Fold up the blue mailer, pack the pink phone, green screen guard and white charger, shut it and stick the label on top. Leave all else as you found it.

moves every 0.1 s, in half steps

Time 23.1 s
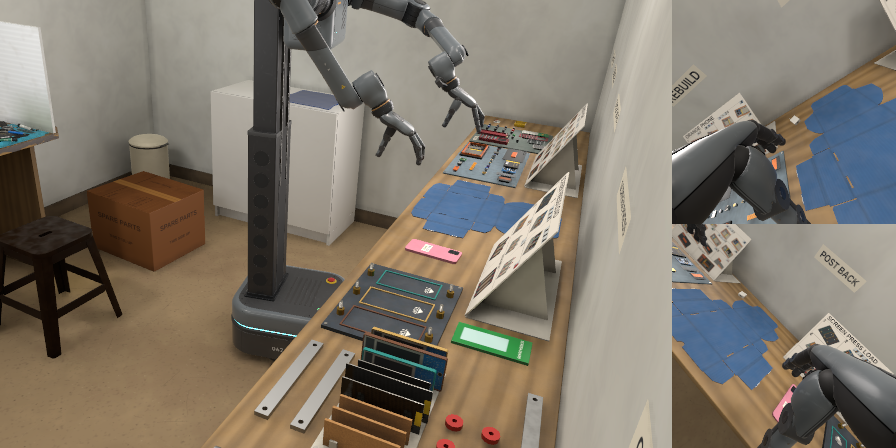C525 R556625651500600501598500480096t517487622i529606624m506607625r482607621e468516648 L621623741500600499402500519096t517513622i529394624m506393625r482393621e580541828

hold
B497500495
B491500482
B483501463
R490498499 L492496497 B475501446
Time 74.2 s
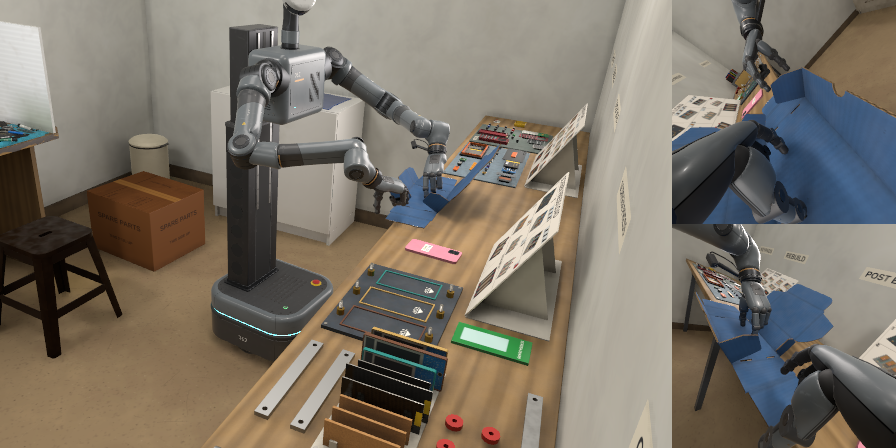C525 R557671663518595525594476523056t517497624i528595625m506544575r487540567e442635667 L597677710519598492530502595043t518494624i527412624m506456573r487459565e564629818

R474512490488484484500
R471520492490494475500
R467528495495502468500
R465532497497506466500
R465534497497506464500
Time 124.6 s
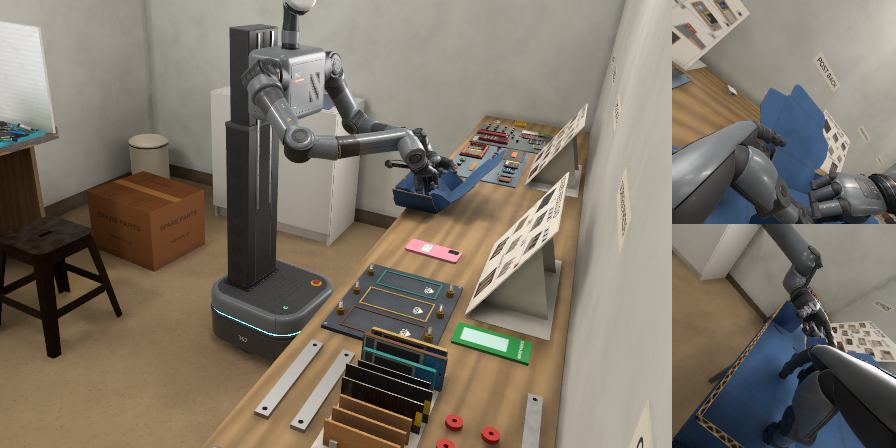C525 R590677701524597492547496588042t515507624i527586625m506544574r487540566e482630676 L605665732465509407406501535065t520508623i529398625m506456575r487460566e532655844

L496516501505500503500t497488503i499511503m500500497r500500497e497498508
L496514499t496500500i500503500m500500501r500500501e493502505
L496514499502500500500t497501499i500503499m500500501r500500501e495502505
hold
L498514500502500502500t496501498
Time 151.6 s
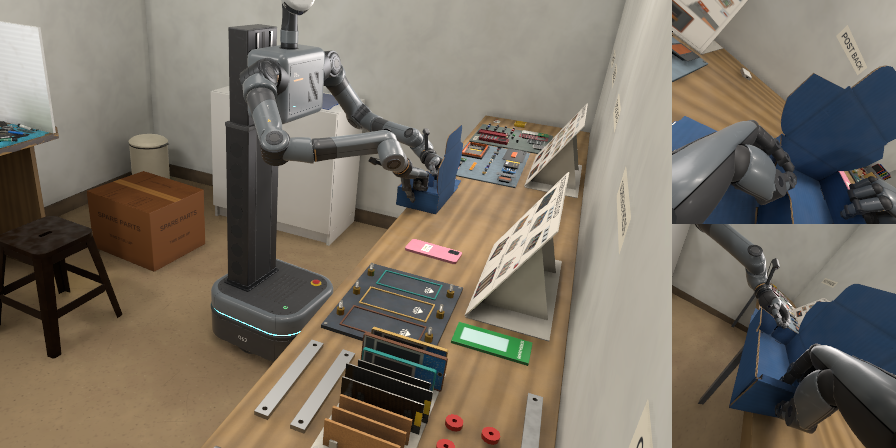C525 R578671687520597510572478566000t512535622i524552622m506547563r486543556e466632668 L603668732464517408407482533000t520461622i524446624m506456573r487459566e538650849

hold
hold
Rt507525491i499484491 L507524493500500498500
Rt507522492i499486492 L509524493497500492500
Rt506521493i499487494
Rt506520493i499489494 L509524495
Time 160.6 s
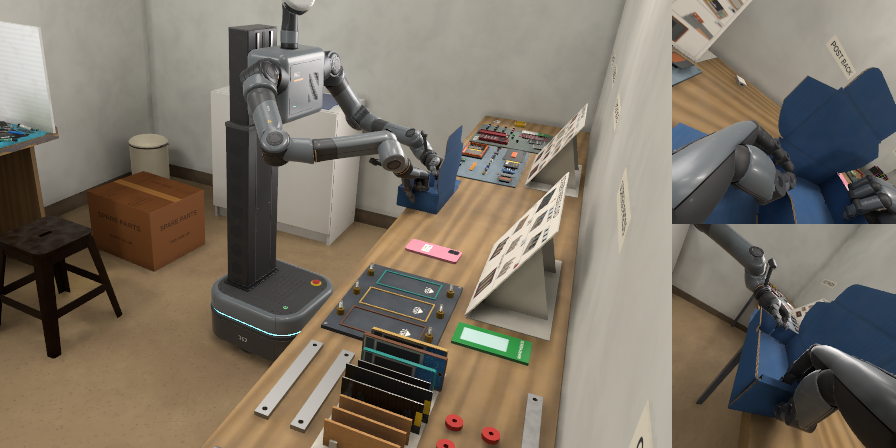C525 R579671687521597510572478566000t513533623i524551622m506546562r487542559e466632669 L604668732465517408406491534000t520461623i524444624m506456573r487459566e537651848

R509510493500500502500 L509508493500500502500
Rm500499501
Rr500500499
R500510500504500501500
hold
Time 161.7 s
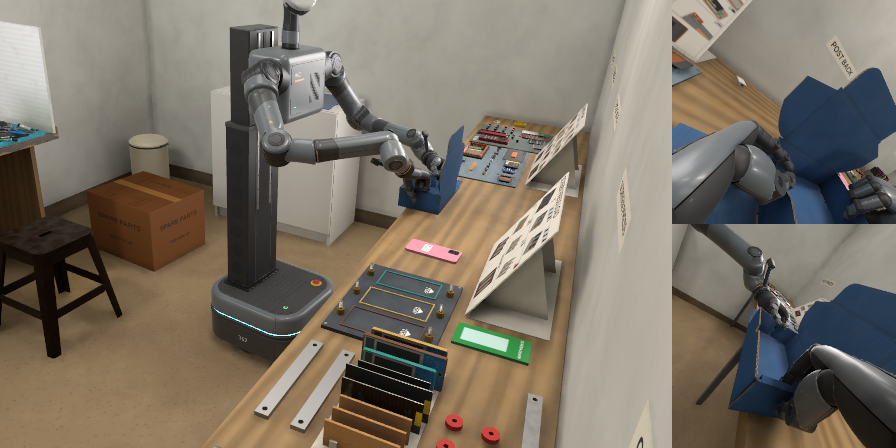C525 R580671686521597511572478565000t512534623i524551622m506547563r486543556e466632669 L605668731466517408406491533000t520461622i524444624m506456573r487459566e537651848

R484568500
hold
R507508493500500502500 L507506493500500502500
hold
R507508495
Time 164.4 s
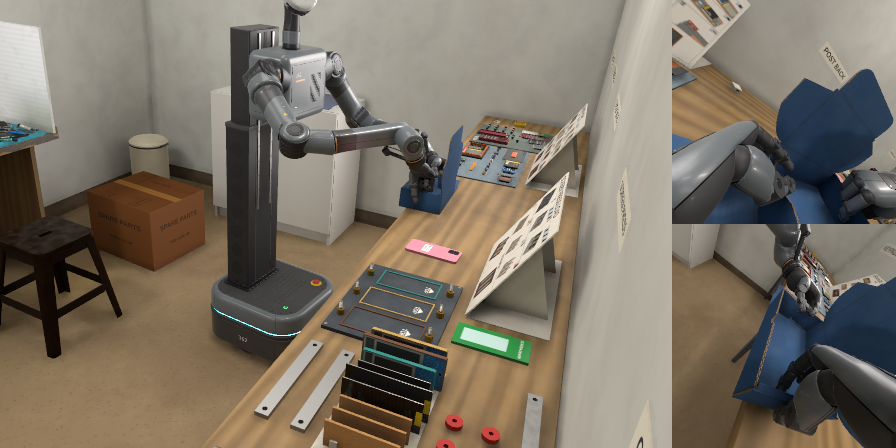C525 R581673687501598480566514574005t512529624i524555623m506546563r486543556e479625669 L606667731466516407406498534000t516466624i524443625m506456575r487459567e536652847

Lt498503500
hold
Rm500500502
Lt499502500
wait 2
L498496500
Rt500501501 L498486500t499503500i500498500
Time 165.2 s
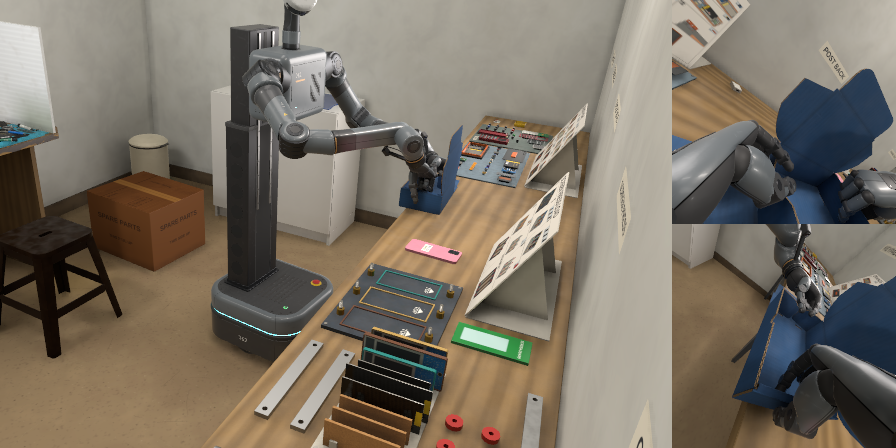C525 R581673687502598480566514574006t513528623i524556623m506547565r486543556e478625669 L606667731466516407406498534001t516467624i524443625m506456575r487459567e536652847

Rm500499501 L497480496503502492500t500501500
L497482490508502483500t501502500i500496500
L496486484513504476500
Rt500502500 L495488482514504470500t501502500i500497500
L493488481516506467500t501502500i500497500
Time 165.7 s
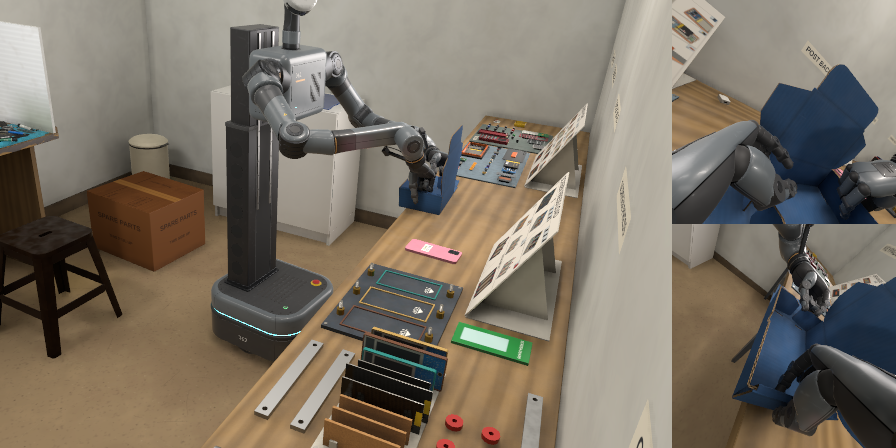C525 R581673687501598481566514574006t513528624i524556623m506546565r486543556e478625669 L605663728468530410408511537006t516470624i525439625m506456575r487459567e539650848

Rt500502499m500499500 L491488479516506467500t501502500i500497500
Rm500500499 L491488479515504465500t500504500i500496500
L489488479515504465500t500502500
Rt500503499 L489488479518504467500t500504500i500495500
L491490479518504467500i500498500
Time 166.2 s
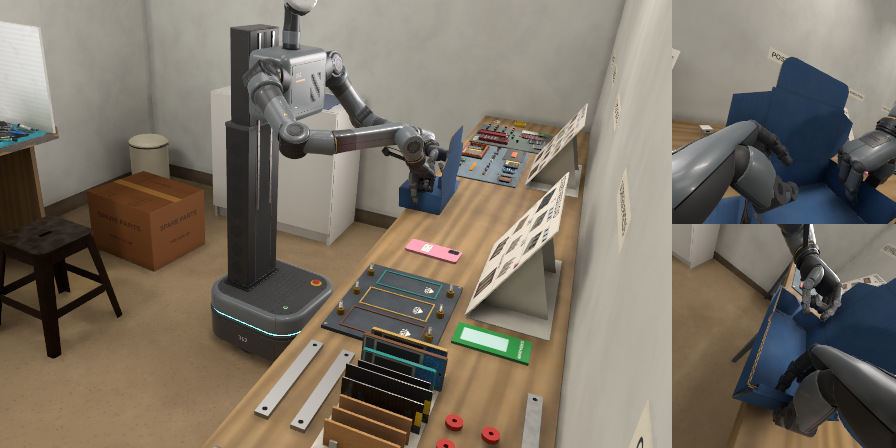C525 R581673686501598481566514574006t512528623i524556623m506546564r486543556e478625669 L603661723477552418417533544012t517473624i525434625m506456575r487459567e539650845

L489494479516506467500t500505500i500495500
Rm500500501 L489498481516506467500t500503500i500498500
L492500483512502474500t500506500i500494500
Rt501503499 L494504483512500482500t500502500i500498500
L496510484510500486500t500506500i500494500
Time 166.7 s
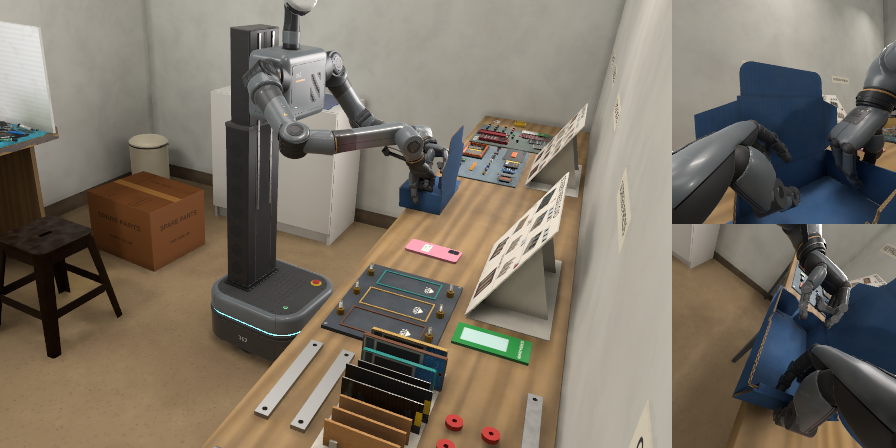C525 R581673687501598481566514574006t512529623i524556623m506546564r486543556e478625669 L601661719490567427428546552021t517479624i526428625m506456575r487459567e539652840

Rt501503500 L496510486510498488500t500502500i500498500
L496514488510498488500t500507500i500494500
L496516488508498489500t500502500i500499500
L498516488510500488500t500507500i500494500
L496516486510500488500t500502500i500498500
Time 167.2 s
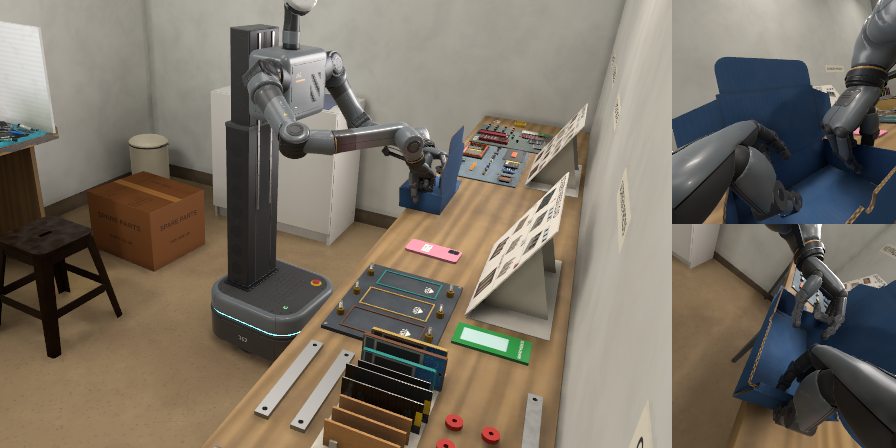C525 R581673687502598481566514574005t513529623i524556623m506547564r486543556e478625669 L600665716498574433432548556028t517484624i526423625m506456575r487459567e537655835

L496514486510498486500t500507500i500493500
Rm500499500 L496516486510498486500t500502500i500498500
L496516486510498488500t500507500i500494500
L496516486508498489500t500502500i500498500
L499518490507498491500t501507500i501493500
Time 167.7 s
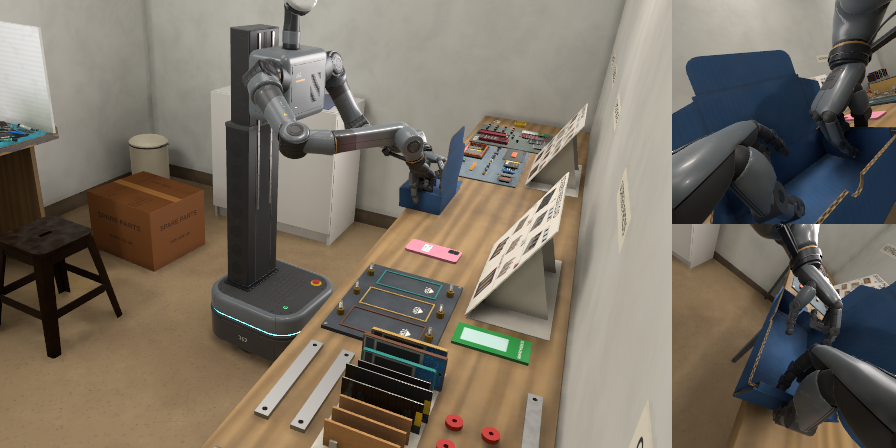C525 R581673687501598480566514574005t513529623i524556623m506546564r486543556e478625669 L600669712508580441438550560040t516492624i527416625m506456575r487459567e534657830

L499522492505498493500t500502500i500498500
L499522496499498496500t500506500i500494500
Rt501502499 L502522500t500503500i500498500
L502524502498498500500t500506500i500496500
L504528497
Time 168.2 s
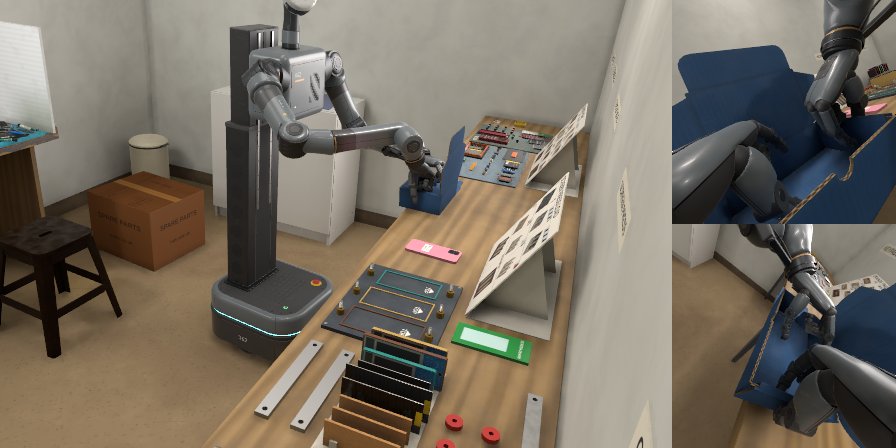C525 R581672687502598480566514574005t513529623i524556623m506546564r486543556e478625669 L600672711512580442439552559044t518493624i527410625m506456575r487459567e532659828

L507528495501496504500t499512499i501495500
Rt501503499 L509528495501494508500t498512499i500498500
Rm500501500 L511526492501492508500t498518498i501495500
L509528495501494506500t497519497
L505528495501496504500t497519497
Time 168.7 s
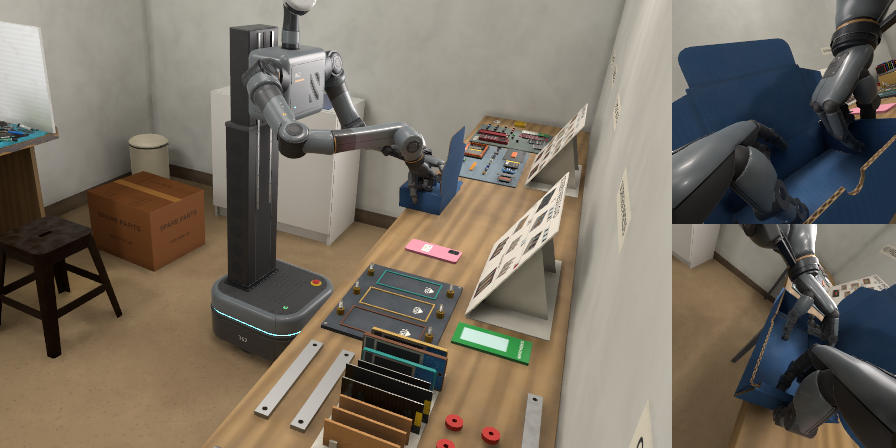C525 R581673687502598481566513574006t513529623i524556623m506546564r486543556e478625669 L601672711510581443434549557051t518498625i528404625m506456575r487459567e532659825

Lt497519496
Rt501503500 Lt497520495
Lt497521494
Lt497522493
R504502499 L500532502t497523493
R504502499502500500500t504502500i500503502m500497511r500497510 Lt497523493
R501500496513504494500t504501500i500501502 L498530502497498496500t497524492
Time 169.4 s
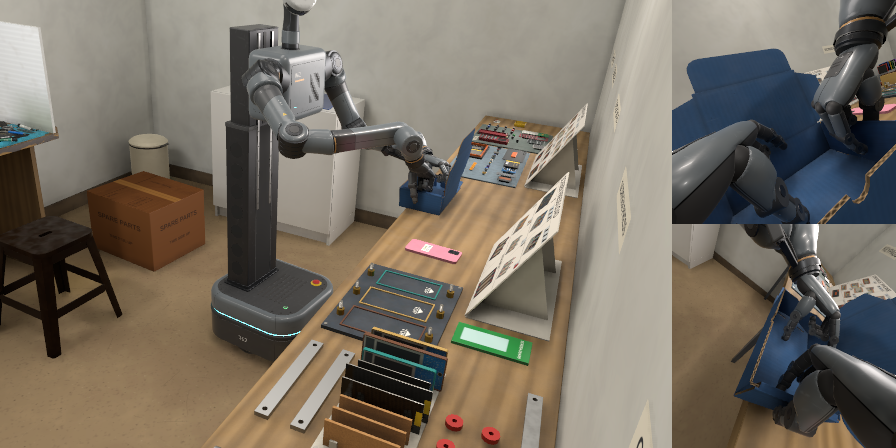C525 R581672687502598481566513574006t513529623i524556623m506546566r487542558e478625669 L602672710510582443433548557054t518500625i528403625m506456575r487459567e532659824

R497498490527508488500t503501500m500498509 L497528505497498492500t496525492
R494504485533510487500t502502500i500496500 L495526505497500492500t496525491
R493506481533510489500i500495500 L494526503497500492500t496526491
R491508477531510490500i500495500 L494524503497500492500t495527491
R490510475529510490500i500496500 L495524505497500492500t494526491
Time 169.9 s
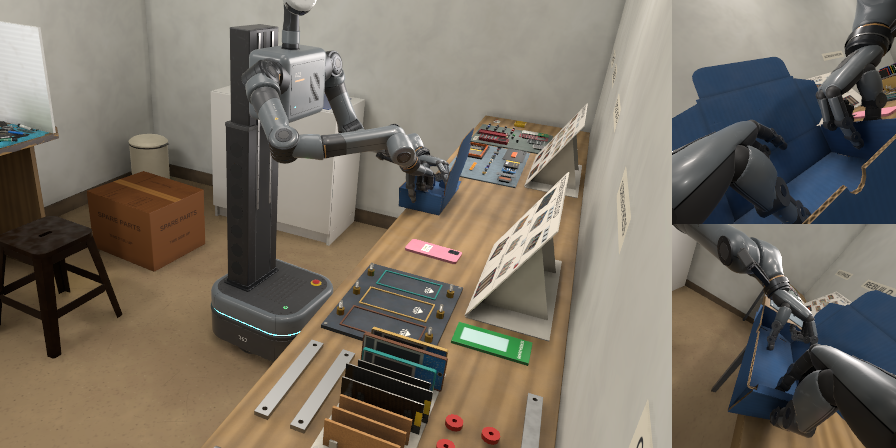C525 R581670687512599504571489570008t515525624i524554625m506546575r487540566e471629668 L601671711515579440436554555056t519502624i528403625m506456575r487459567e528660825

R493512479520508495500t502512498i499494497m500498500 L497524505497498490500t493525490
R499512490t503520494i499484492m500499498r500500498 L498524502499498492500
Rt503528490i498474485m500500497r500500497 L501526504499500496500t494522491
Rt503526489i498472484m500500497 Lt494519492
Rt504525490i498473485m500500497r500500497 Lt495516493
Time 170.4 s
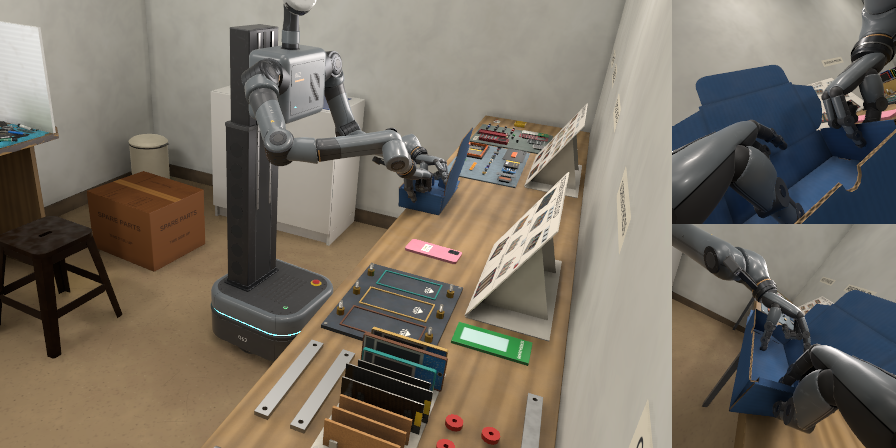C525 R579670685517598514573478565000t516535622i524553625m506545571r487540564e468631669 L600670711520576438440559553062t517508623i528403625m506456575r487459567e525662825

Rm500500497r500500497 Lt495515493
R503508495m500500497 L503530504t495513494
R503508495m500500497r500500497 Lt496511495
R503510495 Lt496509495
R503518495m500500497r500501497 L505528503
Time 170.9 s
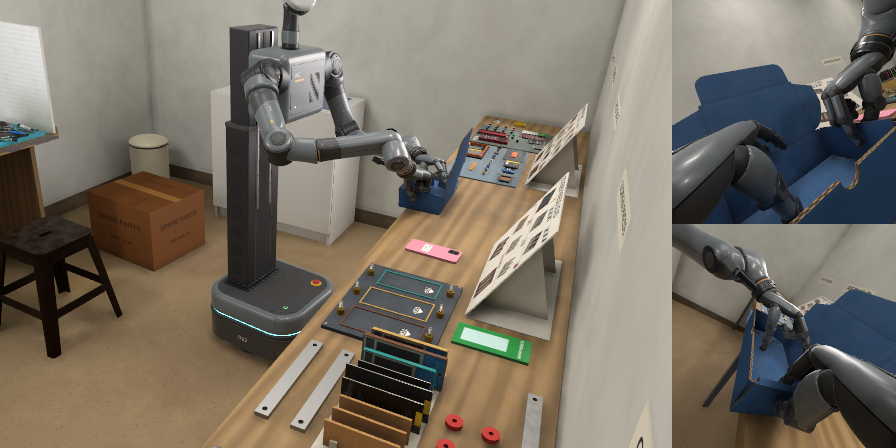C525 R579670685516598514573478565000t515536622i524553625m506545567r487540559e468631669 L600670711520576438439559554059t517505624i528403625m506456575r487459567e525662825

R501526494 Lt496510495
R501532494 Lt496509495
R501540494t505523491m500500498r500501499 Lt496508496
R501548494 Lt496507496
R501554494 Lt497506495
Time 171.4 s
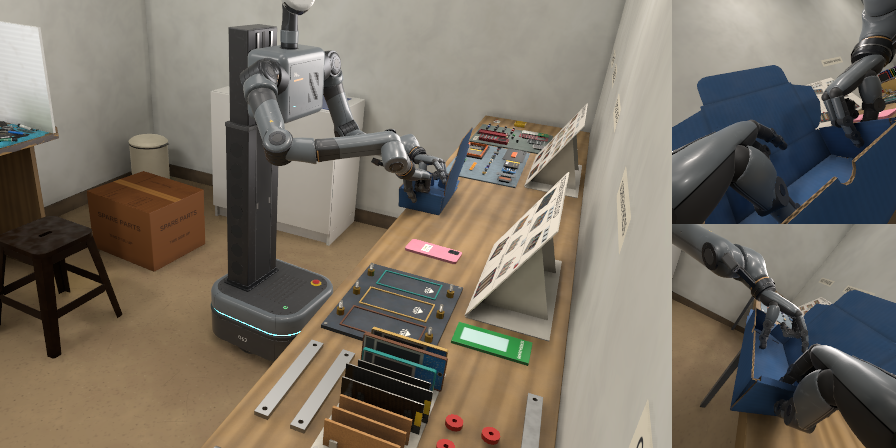C525 R579671685518597514573477565000t515536622i524553625m506545564r487542557e468632669 L599670712520576438439559553059t517505623i528403625m506456575r487459567e525662825

R503554493t505523490r500501499 Lt497504496
hold
R501552492 Lt497505499
Lt497506499
L511522494t496507499
Lt496508499
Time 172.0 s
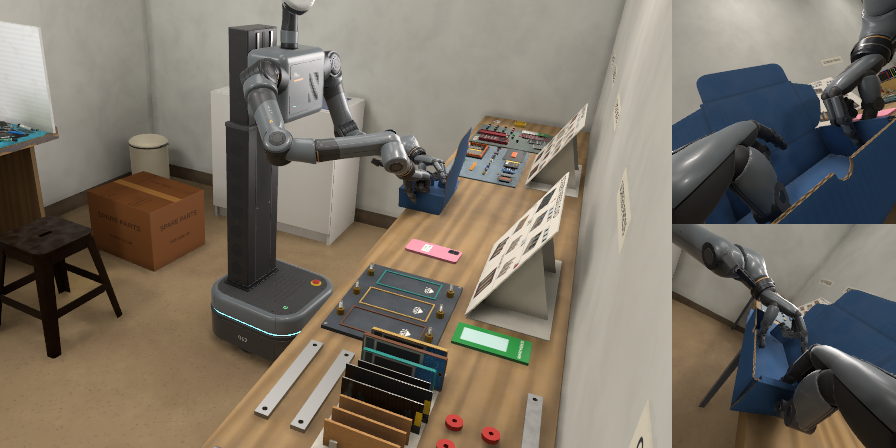C525 R579671685519597514572477565000t515536622i524553625m506546564r486542556e468632669 L599671712520576438440559553059t517505621i528403625m506456575r487459567e525662825

R501552492 Lt496509499
Lt496508499
hold
L509524495
L509512495
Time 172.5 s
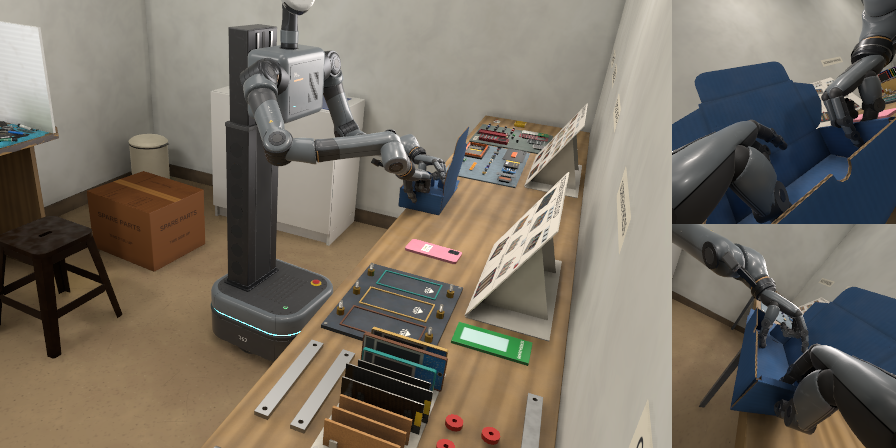C525 R579671685519597514573477565000t515536622i524553625m506546564r486542556e468632669 L599670712520576438440559553059t516505622i528403625m506456575r487459567e525662825

L511500494t499500500i500503500
L511488494504504499500t501494502m500500499
L507478495508510501500t502485503i499508501m500500498r500500498
L503478493517516504500t502480502i499513501m500500497r500500497
R501550492t504518493i498478489 L503482492525522505500t501500500i500499500m500500501r500501500
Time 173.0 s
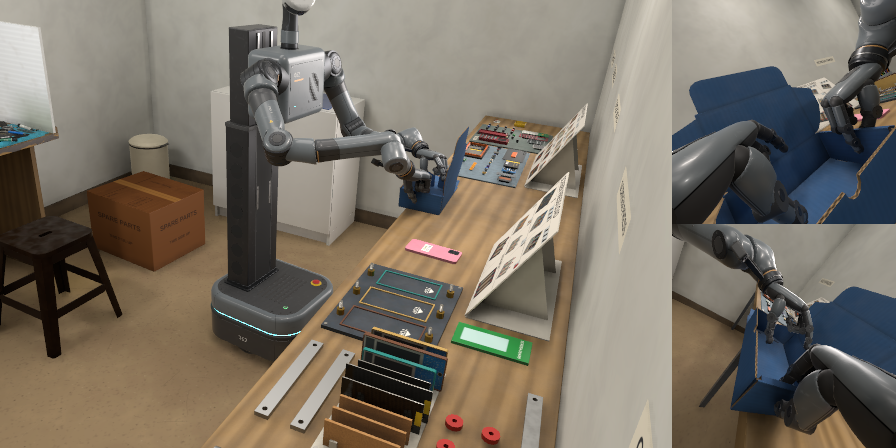C525 R579671685519597514572477565000t514536622i524553625m506546564r486542556e468632669 L599666712517579441442556559049t516498624i528409626m506456574r487459566e533658829

R501540492t501506498i499492497m500499500 L503484493527526506500t500506499i500496499r500500502
R501528492t500499500i500501500m500500501 L503484495527526508500m500500502r500500502
R501516492t500499500i500501500m500500501e499492496 L501484496529524508500
R499500492t500499500i500502500m500500501 L498484498529526506500t500501500
R497476494t500498500i500502500 L496484501527526506500
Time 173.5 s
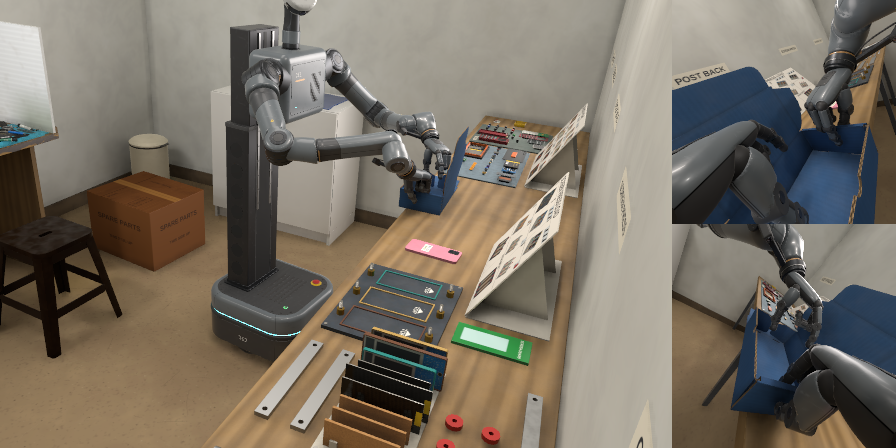C525 R579671684516598514573479565000t514534622i524556625m506546564r486542556e468631668 L598661712500593463458533585053t517501623i528407625m506456575r487460567e555640832

R494452499t501494500i501507499m500499501r500499502 L495484507525524507500t500501500i500499500
R493436505t502486501i501515499m500499505r500499505 L492480517523522507500
R497438510498498498500t503482502i502519500m500498507r500499505 L494482531521518507500i500499500
R509458521490488497500t502480502i502519501m500499507r500499506 L501490561511506508500
R523480533481478497500t501481501i502518501m500500506r500499505 L509500592502496512500
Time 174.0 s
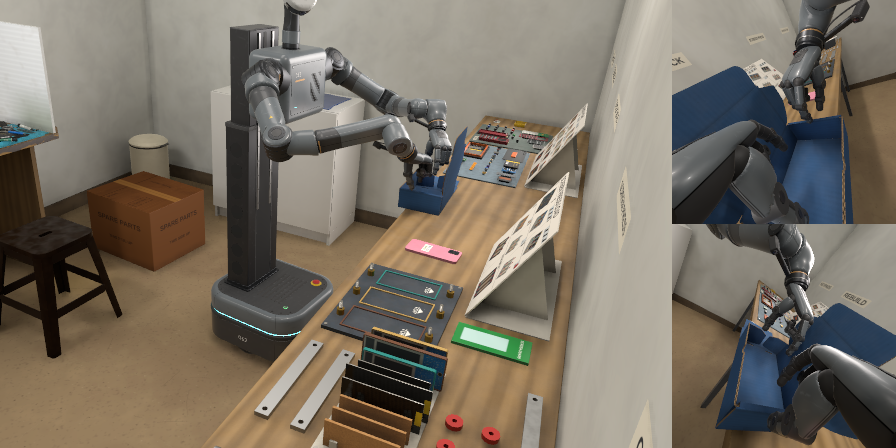C525 R579657685517598511570480568026t516516624i526575625m506543571r487541562e468626666 L596656720489598482472514595054t516501623i528406625m506456575r487460567e563629834

R533494546477474495500t500485500i501514500r500499505 L514506609500490512500
R537500549475474493500t500492500 L514506611498490512500e475484592
R533506544475474493500t500498500m500500501 L511506607498490512500
R525516535477476495500 L511506604499490510500
R519540522485484496500 L508512600499492510500
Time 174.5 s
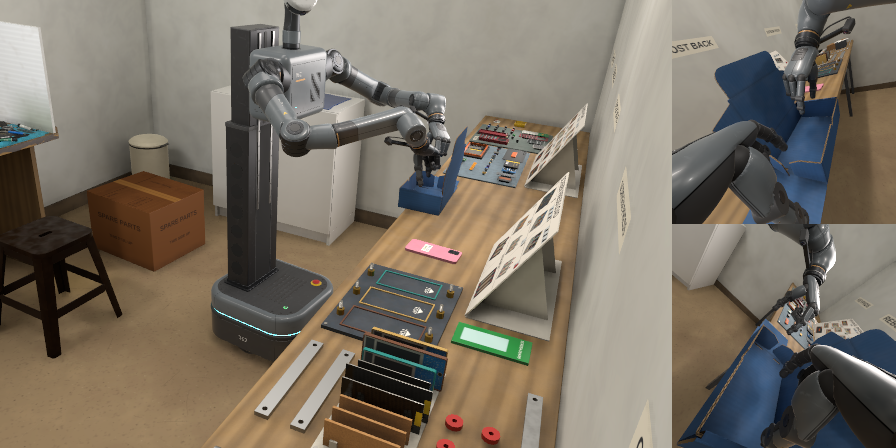C525 R588658697521598494551494586046t516503624i527589625m506544574r487540567e481623670 L599658749481596479462512592054t516501623i528406625m506456575r487460567e555625858

R514562512 L503518592497494507500
R509572505 L489526564489502495500
R504572501 L477534538483510482500
R500560498 L469540521480514475500
R500544498 L466544515478514473500
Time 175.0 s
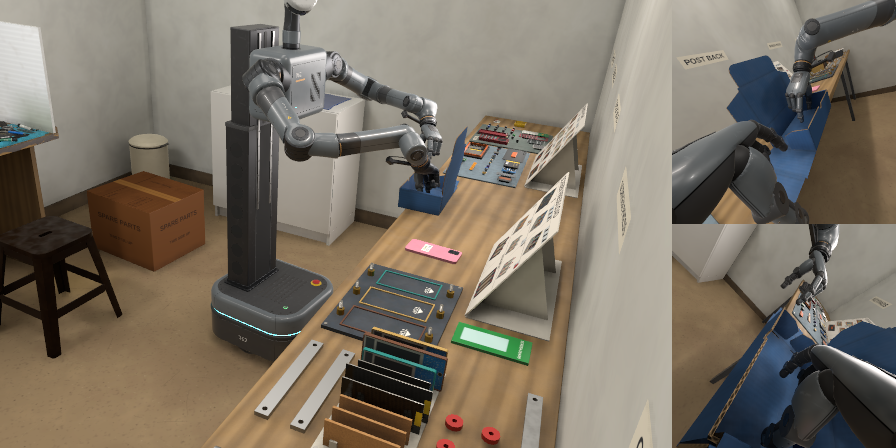C525 R590675698522597492549496587046t516504624i527589625m506544575r487540567e482628674 L595665764488594469467526591054t516501623i528406625m506456575r487460567e542625873

R500534498 L466544515478514473500
R500526500 L468546515480514475500
R500528500 L473548510480512475500
Rt501502500 L480550505478508475500
L486552502475496481500
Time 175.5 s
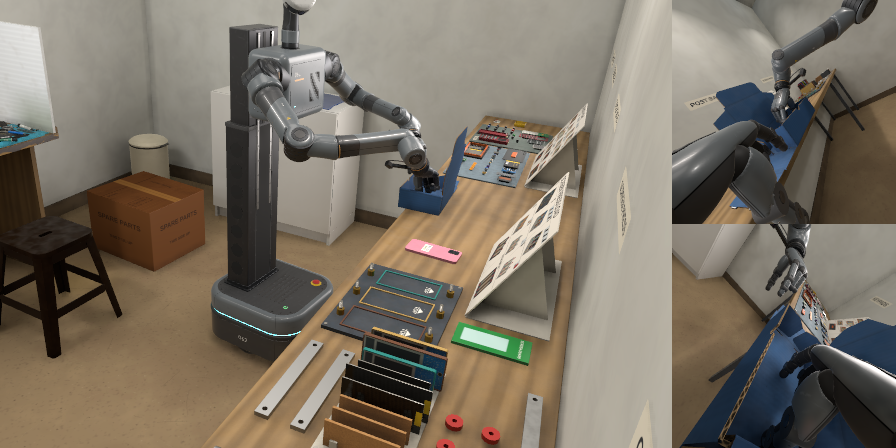C525 R590677698523597492549496587048t516501623i527588625m506544575r487540567e482629675 L587677767507587450487550586054t516501623i528406625m506456575r487460567e526634878

Rt502504500 L490552499474486486500
L493552497472482488500
Ri500502500 L495552493472480488500
Rt502505501 L497554490472480488500
Rt503505501 L499554490472482488500
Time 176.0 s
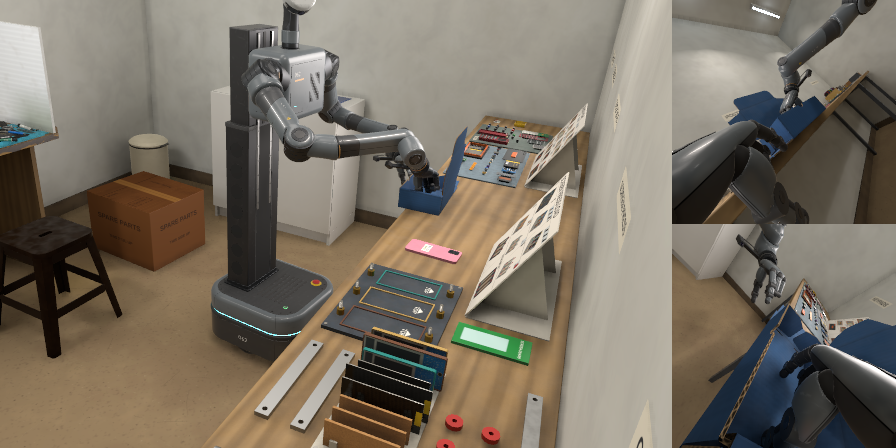C525 R590677698523597492549496587048t516502623i527588625m506544575r487540567e482629675 L585689766526569432482573566054t516501623i528406625m506456575r487460567e503652867

R500528498t503506501i500502501 L502550488474482488500
L508544483476480489500
Rt503506501 L521528477484476490500
Rt503506501 L532514471493474491500e489518449
Rt502505501i500499500 L540506470499474490500e503512465
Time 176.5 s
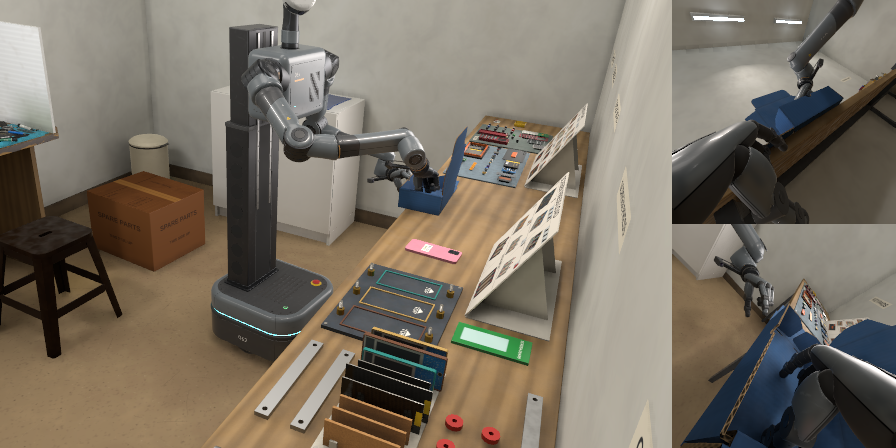C525 R590677698523597492549495587047t516503623i527588626m506544575r487540567e482629675 L589697761547551429479585547054t516501623i528406625m506456575r487460567e491663845

Rt501509501i499494500m500500498r500500498 L538504470499476492500e505510467
Rt501514500i499489499m500500497r500500497 L526504482499484496500e503506477
Rt501516500i499488499 L511504492
Rt501515500i499489500m500500497r500500497
R497528496t502511500i499491500m500500497r500500497 L504502497
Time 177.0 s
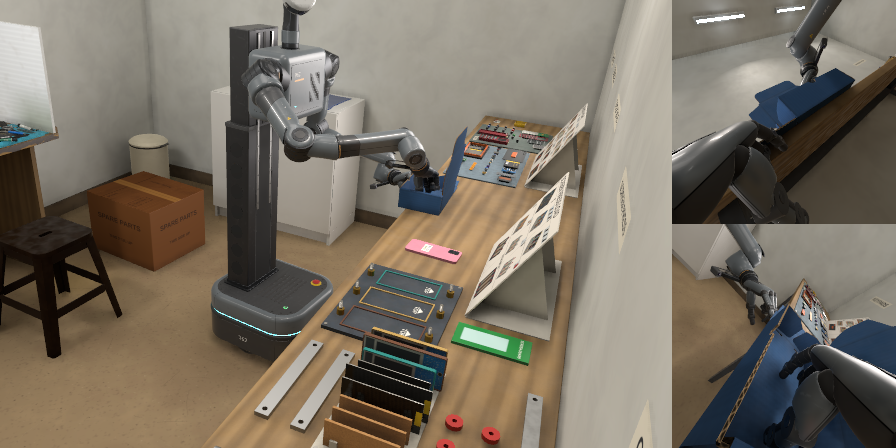C525 R591677699523597492549495587042t514507623i527586625m506544571r487540564e483629675 L594698757558549434477587544054t516501623i528406625m506456575r487460567e491664841

R497528494t503506500i500495500m500500497
Rt503502500i500498500m500500497r500500497 L504500497
Rt503500500i500499500m500500497r500501498 L503488495500502502500e511496521
Rt503499501m500500499r500501499 L503476493502506502500t501496500i500503500e519492536
Ri500500501m500500502r500501501 L503470493505510503500i500504501e526488543
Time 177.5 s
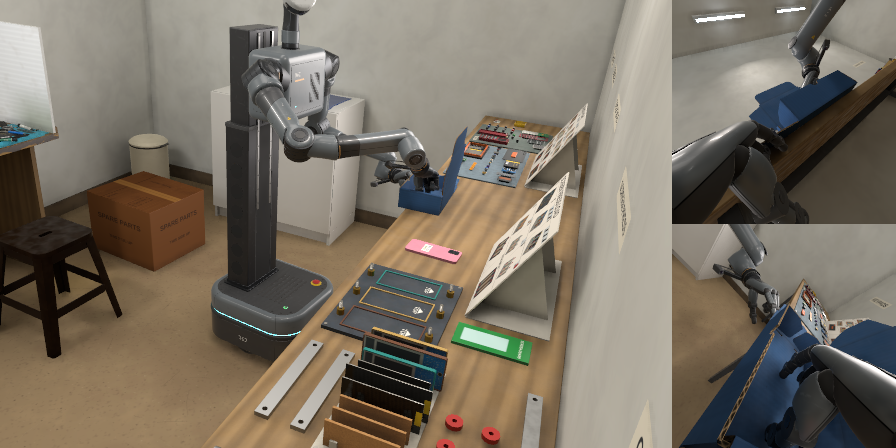C525 R591677699523597492549495587041t514508623i527587625m506544567r487541560e482630675 L594695757556550434477586545053t517501623i528407625m506456575r487460567e493663845

Rt503498501m500500503r500500503 L507468493505512503500t500489501i499510501m500500497r500500498e537484547
Ri500501500m500500503 L513468492505520505500t500499500i500500499m500499500r500501500
Rm500500503r500500503 L515470494507524507500i500496499m500500501r500500501
Rr500500502 L514482496507518505500i501492499r500500501
Rt502497500m500500502r500500502 L508494499503506504500i501493499
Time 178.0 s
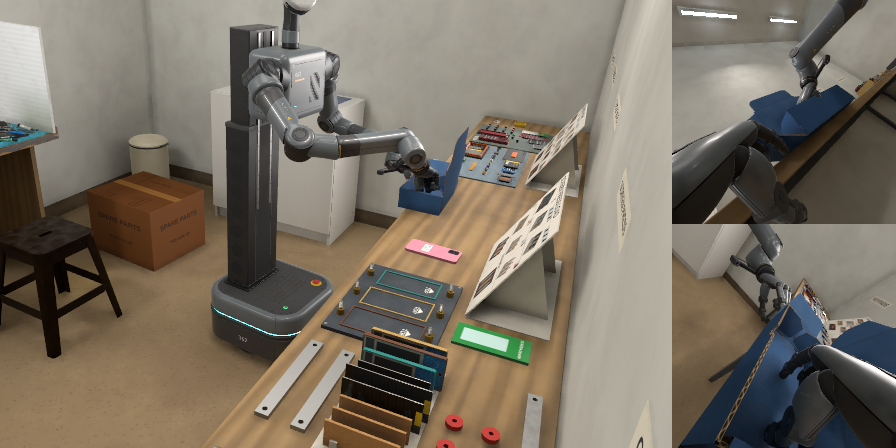C525 R591677699523597492549496587041t514508624i527586625m506544571r487541564e482629675 L596687756543555428482583553046t517497624i527412625m506456575r487460567e507658857

Li501494499
Rm500500501 L503502495
Rm500500501
Rr500500501
Ri500501500m500500501 L504502497t500497500i500502500
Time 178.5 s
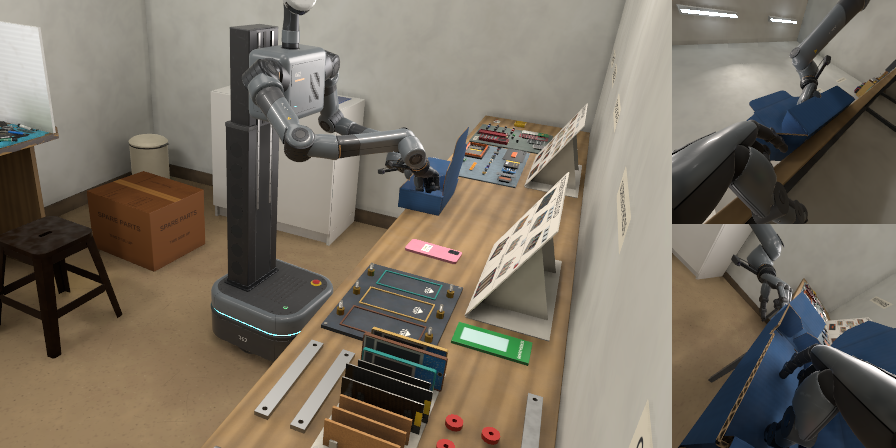C525 R591677699523597492549496587041t514508623i527587625m506544573r487541565e482629675 L596687756542555428482583553049t517497623i528408625m506456575r487460567e507658857

L503498495502504502500i500505500m500500499
L505494493505510503500t500487500i499514500m500500497r500500498
L507492493505512503500t501476498i498524498r500500497
L509492493505510503500t500499500i500499500m500500501r500500501
L507492493505510503500t500507500i501490500m500500502r500500502
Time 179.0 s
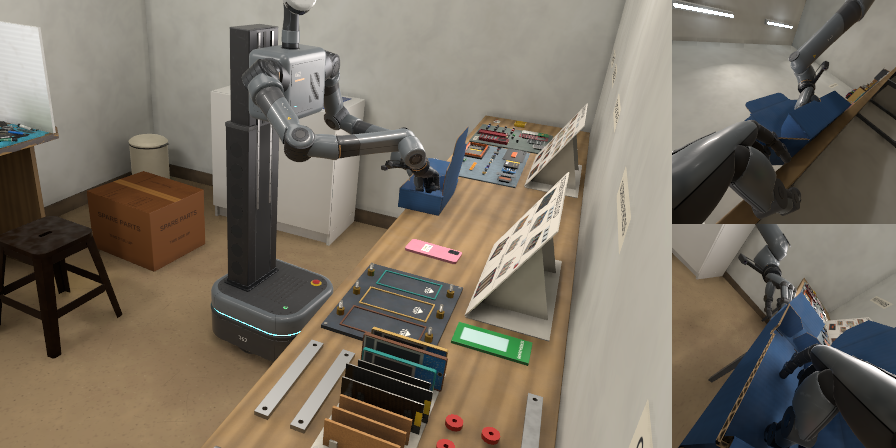C525 R591677699523597492549496587041t514508623i527587625m506544574r487541565e482629675 L596685755535558427485581557026t517483623i526425625m506456574r487460566e513655860

L507492491505510503500i501482501r500500502
L507492491505510503500i501488500
L507492493505510503500
L507492493505510503500
L507492493505510503500
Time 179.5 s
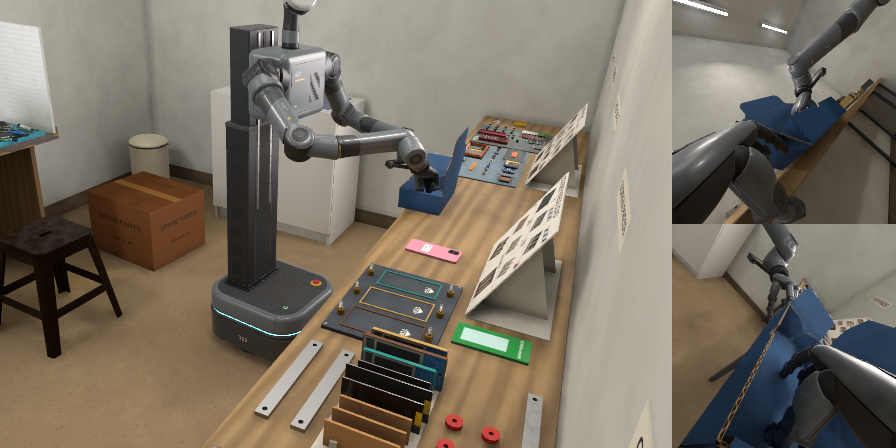C525 R591677699523597492549496587041t514508623i527587624m506544574r487541565e482629675 L597682754526562426488578561042t517492623i527412625m506456575r487460567e521651862

L507490491504510501500i500498499
L507492491505510503500
L505494493505508503500i500498499
Li500498500
Li500499500
